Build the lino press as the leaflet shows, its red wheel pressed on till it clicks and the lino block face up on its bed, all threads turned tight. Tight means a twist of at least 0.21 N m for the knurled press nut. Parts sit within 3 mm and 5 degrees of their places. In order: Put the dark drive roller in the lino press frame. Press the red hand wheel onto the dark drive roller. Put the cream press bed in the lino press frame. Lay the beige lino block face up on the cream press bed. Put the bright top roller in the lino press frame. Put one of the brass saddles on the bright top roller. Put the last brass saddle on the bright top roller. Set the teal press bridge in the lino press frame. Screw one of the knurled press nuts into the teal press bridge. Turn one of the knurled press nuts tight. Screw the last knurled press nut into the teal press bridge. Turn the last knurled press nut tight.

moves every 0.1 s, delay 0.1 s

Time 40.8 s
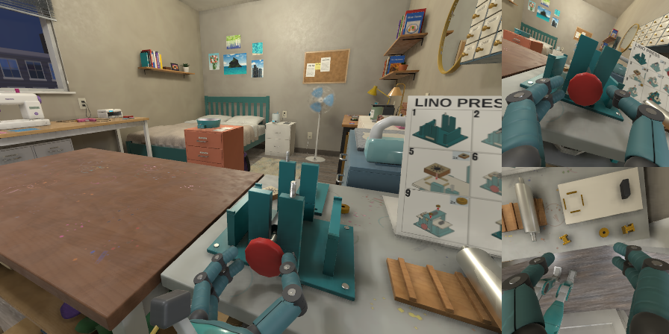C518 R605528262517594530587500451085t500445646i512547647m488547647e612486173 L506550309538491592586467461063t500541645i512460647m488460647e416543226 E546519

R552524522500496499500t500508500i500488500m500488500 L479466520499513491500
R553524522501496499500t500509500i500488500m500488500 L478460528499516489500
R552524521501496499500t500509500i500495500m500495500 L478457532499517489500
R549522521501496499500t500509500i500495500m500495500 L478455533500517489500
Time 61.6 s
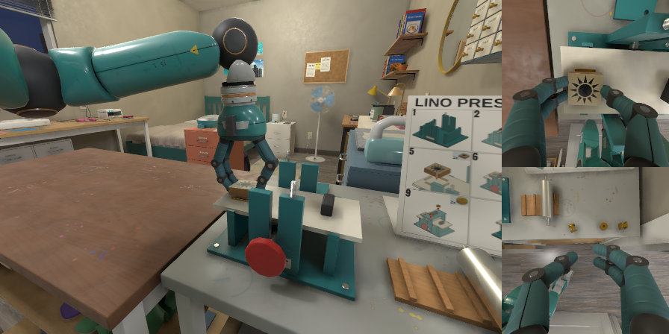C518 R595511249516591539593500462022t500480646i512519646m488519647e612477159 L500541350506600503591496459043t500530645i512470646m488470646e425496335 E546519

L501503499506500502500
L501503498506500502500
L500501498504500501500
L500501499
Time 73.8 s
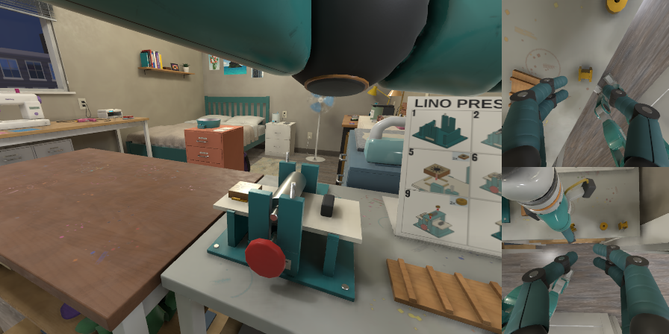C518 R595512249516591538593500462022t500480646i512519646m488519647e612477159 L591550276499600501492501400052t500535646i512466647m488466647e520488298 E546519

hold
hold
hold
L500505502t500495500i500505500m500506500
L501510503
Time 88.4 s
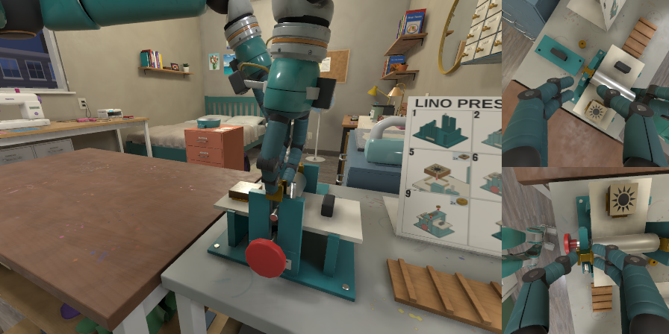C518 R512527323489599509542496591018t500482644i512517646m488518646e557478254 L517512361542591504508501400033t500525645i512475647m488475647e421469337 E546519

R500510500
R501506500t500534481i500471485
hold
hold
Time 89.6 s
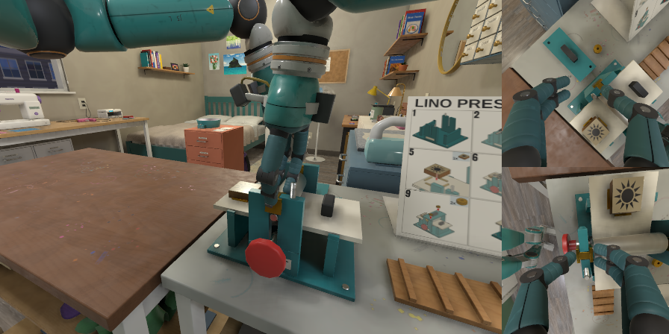C518 R513529323488599510544497590027t500477645i512521647m488522647e559479253 L526525370537592516541499409045t500532645i512469647m488469647e434479341 E546519

R525478485503513503500t500499500 L524532522498474502500
R532477478503516503500t500499500e542502480 L524532522499474502500
R537481470503517503500t500499500e546507473 L523531521500475502500
R539486464503517503500t500499500 L522530520499476501500
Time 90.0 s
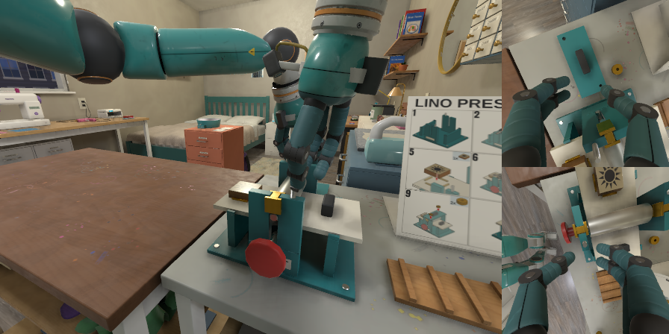C518 R522521317488598516559495581031t500476645i512524647m488524647e571479248 L534537378527593524569498428045t500532645i512469647m488469646e447485341 E546519

R539490459503515503500 L519525518499479501500
R538495455502512503500 L515520514500483501500
R537497453502511503500 L510513510500488501500
R537497452502511503500e535512450 L506508506500493500500
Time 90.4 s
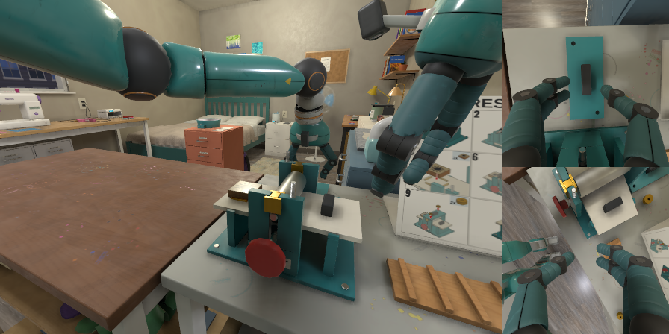C518 R539516300488596524576494565032t500475645i512524647m488524647e592482231 L542548386517594530588499453045t500532645i512469647m488469646e463490339 E546519

R536497453502511503500e530512447 L502504502
R537497453503512503500
R537496453503512504500
R537497453503512505500 L500500500
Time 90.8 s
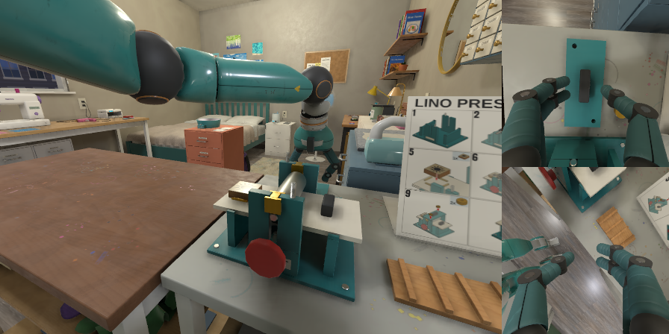C518 R556514280489594531586494550032t500475645i512524647m488524647e606487207 L544551388515594531591499458045t500532645i512469647m488469646e467491338 E546519

R536497454503512504500
R534497456503512504500
R529497463502510504500
R524497470502507503500
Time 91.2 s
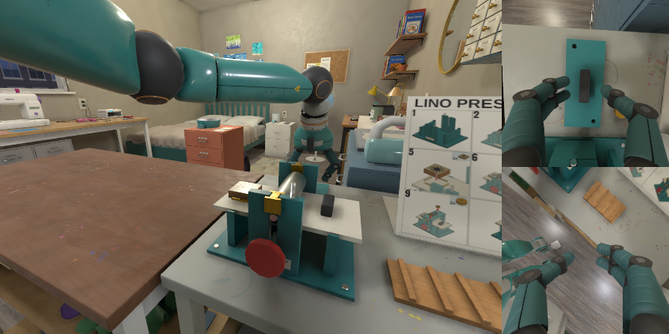C518 R572513260489592538594498533032t500475645i512524647m488524647e612487177 L544551388515594531591499458045t500532645i512469647m488469646e467491338 E546519

R516498480501505502500
R510499488501503501500
hold
R501500499
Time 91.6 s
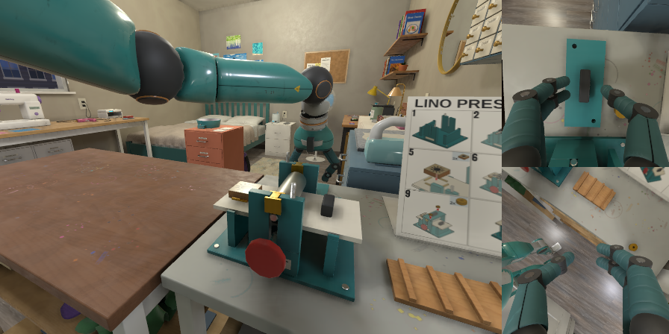C518 R579512250489591541597500525032t500475645i512524647m488524647e611485161 L544551388515594531591499458045t500532645i512469647m488469646e467491338 E546519

hold
R500500500
L500501500t500496500i500505500m500504500
L500505500t500495500
L500510500500500501500i500506500m500504500
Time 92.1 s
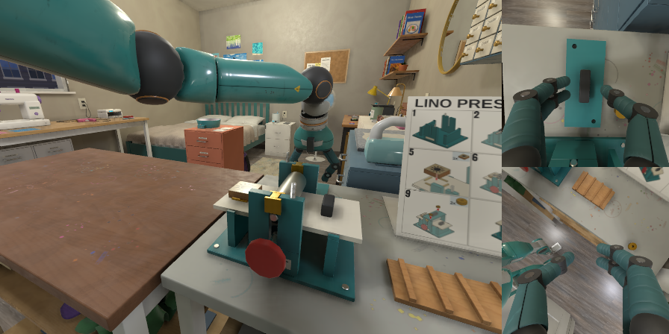C518 R580512250489591541597500525032t500475645i512524647m488524647e611485160 L544551388515594531591499458042t500530645i512471647m488471646e467491338 E546519

L500513501t500495500i500505500m500504500
L500514500t500495500i500505500m500504500
L500514500i500505500m500504500
L499513500t500495500i500505500m500504500
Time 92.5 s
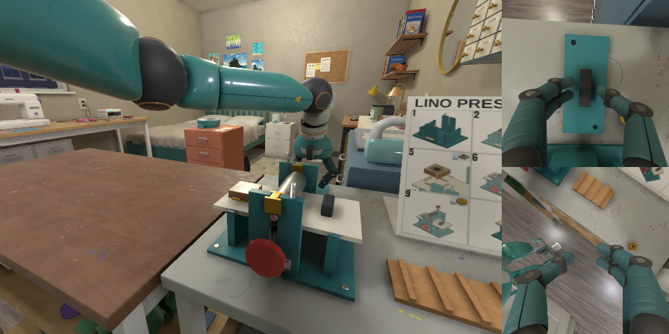C518 R580512250489591541597500525032t500475645i512524647m488524647e611485160 L544557388514594531591500458031t500524645i512477647m488475646e468493337 E546519

L500510500t500496500i500505500m500504500
L500506500t500496500i500505500m500504500
L500503500t500496500i500506500m500504500
Lt500496500i500506499m500504500
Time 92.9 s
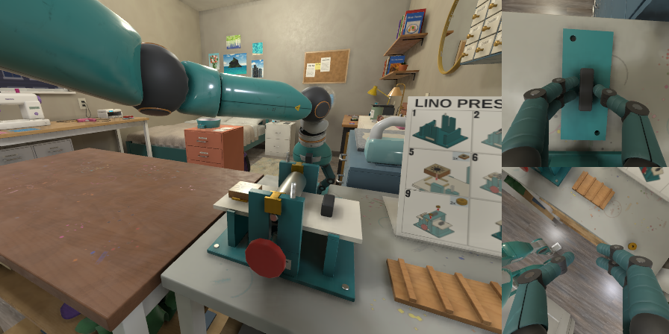C518 R580512250489591541597500525032t500475645i512524647m488524647e611485160 L543560388514594531591500458021t500520645i512483647m488480646e469495336 E546519

Lt500501500i500506500m500504501
Lt500501500i500501500m500501501
Lt500486495i500510496m500509497
Lt500472487i500521490m500519492
Lt500463478i500528485m500527487
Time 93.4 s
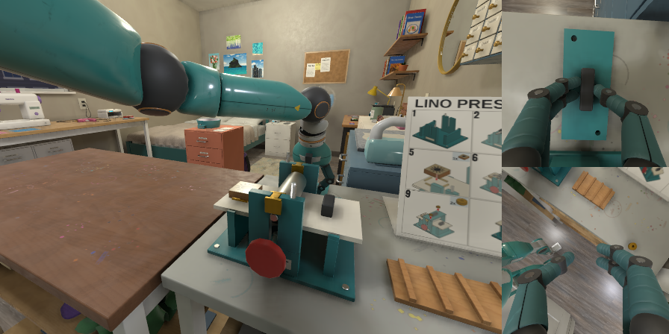C518 R580512250489591541597500525032t500475645i512524647m488524647e611485160 L543560388514594531591500458015t500517645i512486647m488485645e469495336 E546519

Lt500466479i500529484m500523489
L500501500i500530484m500524489
hold
Lt500468481i500529485m500523489
L500497500t500467480i500530484
L501492500m500524489
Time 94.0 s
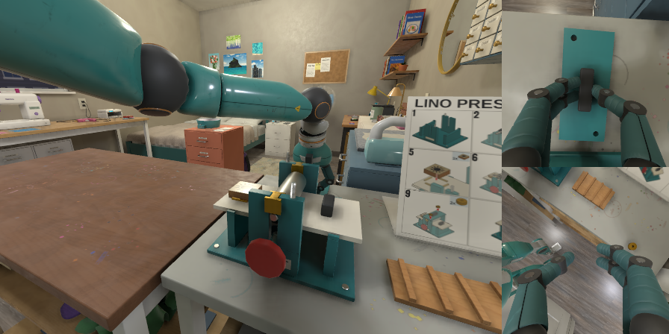C518 R580512250489591541597500525032t500475645i512524647m488524647e611485160 L543560388514594531591500458013t500516644i512486646m488485645e469495336 E546519

L502480499500499500500t500469482i500528486m500522490
L504468498t500468481i500529485m500523489
L505457496t500467480i500530484m500524488
L505449495500499500500
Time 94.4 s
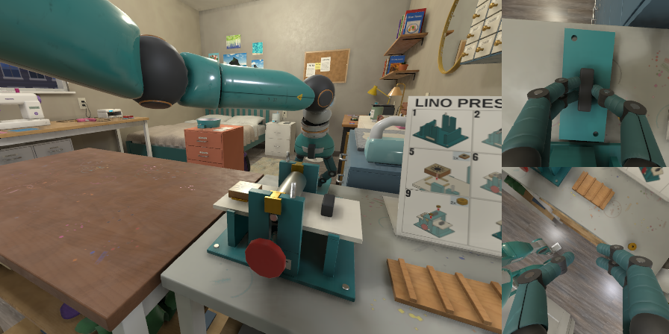C518 R580512250489591541597500525032t500475645i512524647m488524647e611485160 L544551387513594531591501459013t500516644i512486646m488485645e469490338 E546519

L505444493500499501500
L503446490500499501500
L497453484500499501500
L490462477
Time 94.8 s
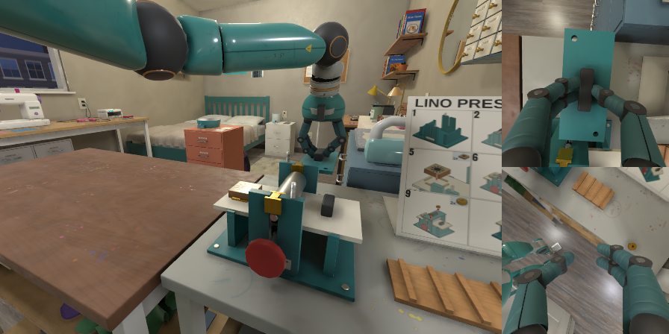C518 R580512250489591541597500525032t500475645i512524647m488524647e611485160 L546528384512594532592501461013t500516644i512486646m488485645e468479340 E546519

L482474467
L475483460500500501500
L469489455e467501504
L468493453e468502503
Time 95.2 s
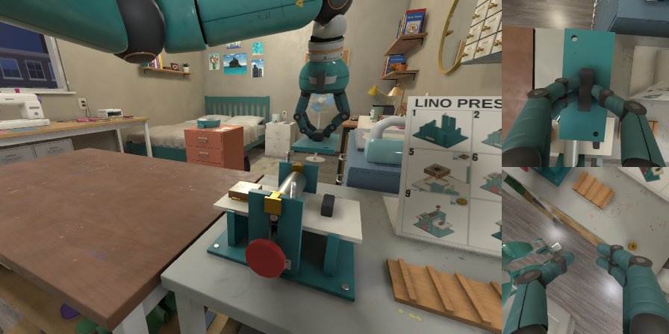C518 R580512250489591541597500525032t500475645i512524647m488524647e611485160 L539518371511594532592502461013t500516644i512486646m488485645e459476341 E546519

L467498452
L469500454499501500500
L473502461499501499500
L478504469
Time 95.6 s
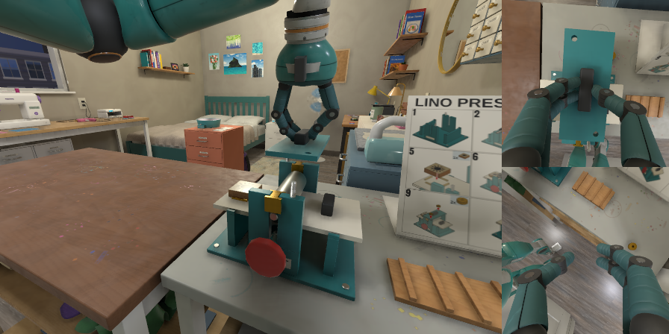C518 R580512250489590541597500525032t500475645i512524647m488524647e611485160 L524516349513594533592502460013t500516644i512486646m488485645e443476342 E546519

L486505479
L492504487499500499500
hold
L499500498499500500500
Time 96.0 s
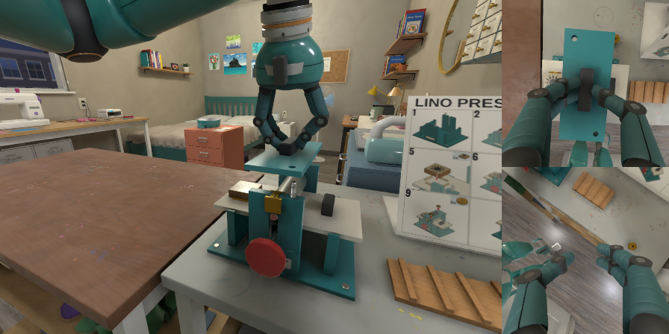C518 R580512250489591541597500525032t500475645i512524647m488524647e611485160 L519518341514594532592500460013t500516644i512486646m488485645e439476342 E546519

R500500500 L500499500
hold
hold
L501501500500500501500
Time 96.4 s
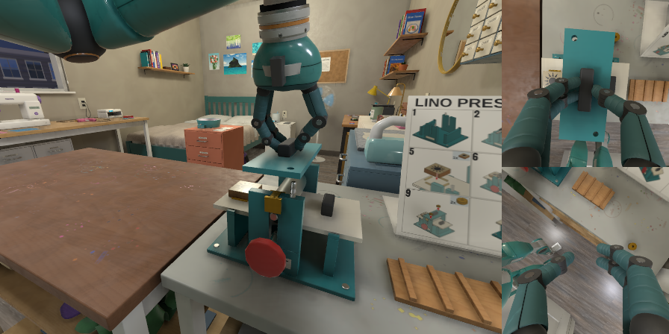C518 R580512250489591541597500525032t500475645i512524647m488524647e611485160 L519518341514594531592500460013t500516644i512486646m488485645e439476342 E546519

L502503500501499501500
L503504500501498501500
L502505501501498501500
L501507500
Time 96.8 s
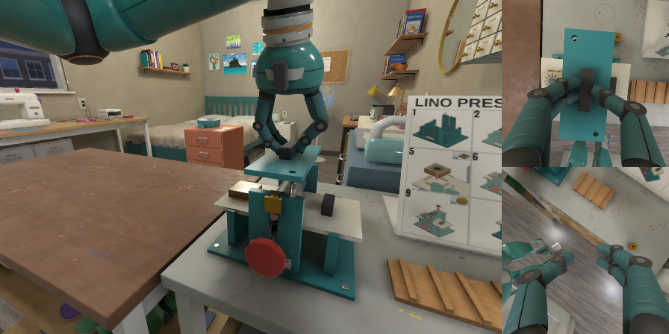C518 R580512250489591541597500525032t500475645i512524647m488524647e611485160 L519519341512594532592501461013t500516644i512486646m488485645e441477342 E546519

L500509500
L500510500
L500510500
L500509499
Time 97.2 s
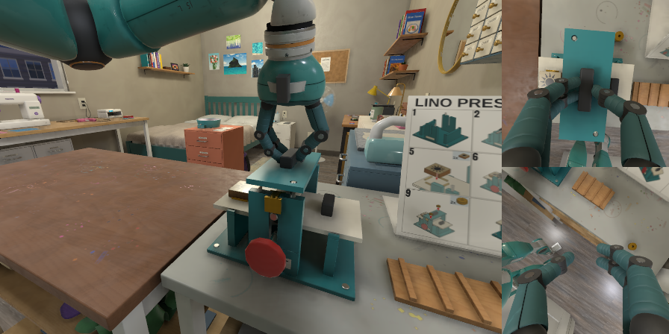C518 R580512250489591541597500525032t500475645i512524647m488524647e611485160 L520523341511594533593502462013t500516644i512486646m488485645e442479342 E546519

L500505500
L500502500
hold
hold
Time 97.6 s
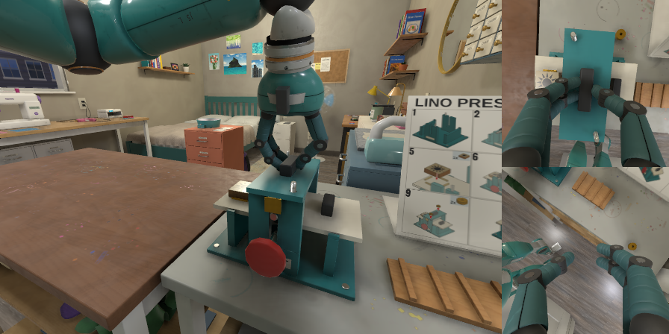C518 R580512250489591541597500525032t500475645i512524647m488524647e611485160 L520526341511594533593502462013t500516644i512486646m488485645e441481342 E546519

R504504501499500500500t500492500i500508499m500508499 Lt500482492i500516493m500513495
R508508503497499499500t500489500i500510499m500511499 Lt500501500i500501500m500501500
R515515506495496498500i500509500m500510500 L500499500t500501500i500499500m500499500
R523522509494494497500t500495500 Lt500502500i500498500m500497500
R531531512492492496500 L500498500t500502500i500497500m500496500
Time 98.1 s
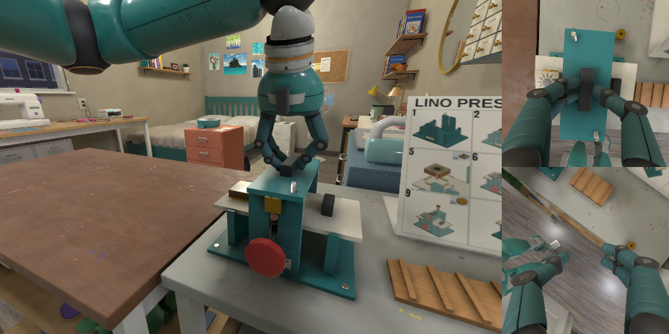C518 R583515251490592537596500528049t500466645i512532646m488532646e611486162 L520526341511594533593502462017t500518645i512485647m488484646e441480342 E546519

R537536514490491495500 L500496500m500497500
R539539515488490494500 L499490500m500499500
R541540515488489494500 L496484500501500500500t500501500i500496500m500499500
R541540515489489494500 L491480497502500499500t500501500
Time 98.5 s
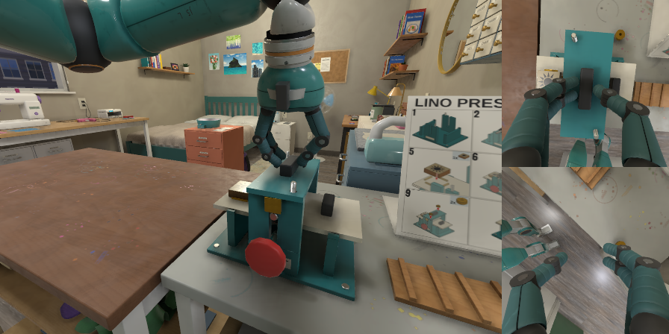C518 R598531257491597522592499540052t500465645i512534647m488534647e611491172 L519524341511594533593502462022t500520645i512482647m488481646e441479342 E546519

R539538514489490494500 L487478494503500498500t500502501m500498501
R533532513491492494500 L485480493503500498500
R526525511493493495500 L486485493503500498500
R518517507495495497500 L489491494503499498500
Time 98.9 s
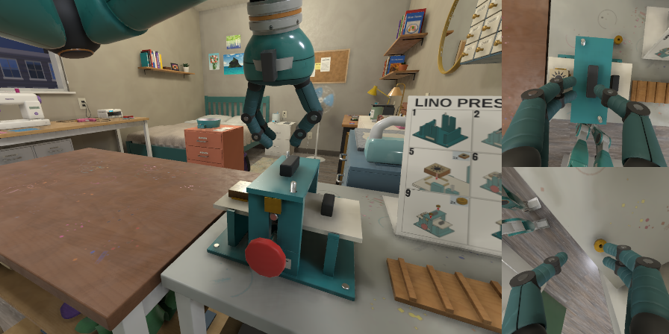C518 R616548263497600504584500555052t500465645i512534647m488534647e610494188 L514514339514592537593501462026t500522646i512479647m488479646e435473341 E546519

R511510504497498498500 L493495495
R505504502 L496498497
R501502501500500499500 L499499499
hold
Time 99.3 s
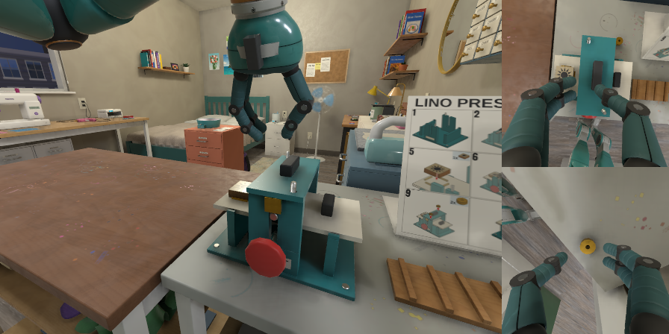C518 R620552265499600500582501557052t500465645i512534647m488534647e609494191 L511512337515591539593501463026t500522646i512479647m488479647e434472341 E546519

hold
R500504500t500504500i500495500m500495500 L500500500
R500508501500499500500t500505500
R500511501i500495500m500495500
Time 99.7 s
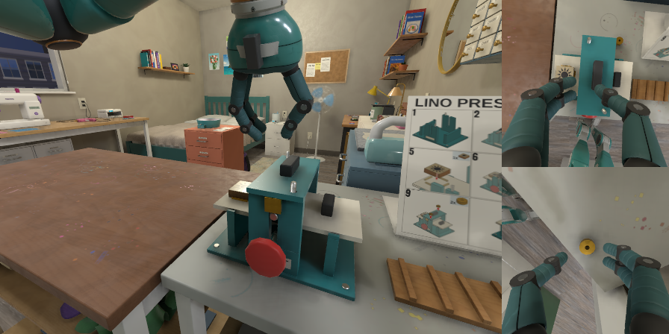C518 R620553265500600500582500557052t500465645i512534647m488534647e609495191 L511512337515591539593501463026t500522646i512479647m488479647e434472341 E546519

R500512501t500505500i500494500m500494500
R499512501501500500500t500505500i500494500m500494500
R499511501t500505500i500494500m500494500
R500508500t500505500i500494500m500494500
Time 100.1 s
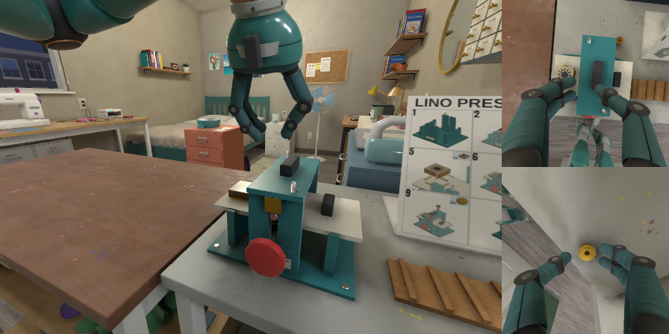C518 R620558265500600500581500558039t500471645i512527647m488527647e608497191 L511512337515591539593501463026t500522646i512479647m488479647e434472341 E546519

R500505500t500505500i500494500m500494500
R500503500t500505500i500494500m500494500
Rt500505500i500494500m500494500
Rt500505500i500494500m500494500
